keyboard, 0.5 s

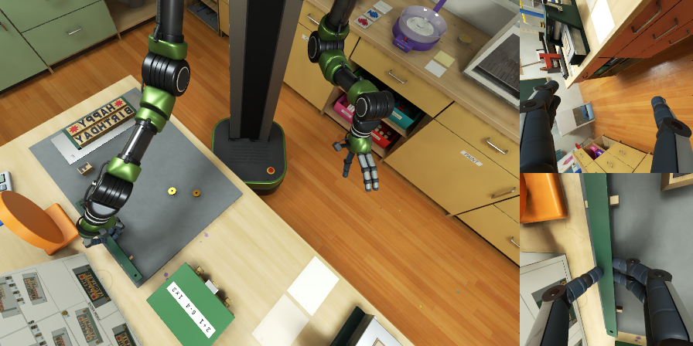R -388 837 135, -14 98 -15, 69 21 69, 11, tips 0 -12 143, 12 16 145, -12 16 146. L 382 693 305, 15 62 -77, -11 78 61, 126, tips 0 75 145, 12 -74 147, -12 -74 147. Base. Camera 869, 10 91 41, 99 -10 0

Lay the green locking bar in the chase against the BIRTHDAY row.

R> a2 r37 w7 e2 x11 thumb 0 1 0 L> a1
